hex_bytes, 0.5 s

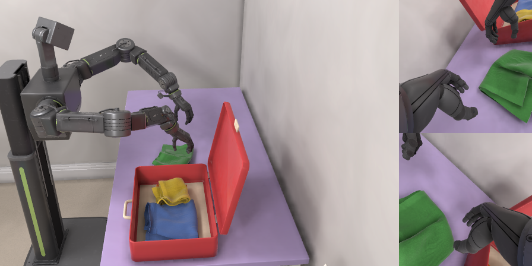R -76 983 1535, -11 99 4, 99 10 12, 42, tips 12 12 105, 18 67 105, 3 66 105, -11 67 102, -24 68 92. L -81 956 1744, -9 100 -1, -89 -7 45, 41, tips 13 -13 105, 17 -66 106, 3 -66 105, -11 -66 102, -23 -68 92. Base. Camera 1097, 0 51 86, 100 0 0

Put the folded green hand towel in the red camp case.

7E582998D81A8608EE7BB8008008008008008008008008008008008008008008009295D29DA78F8478057DD800800800800800800800800800800800800800800800800800800
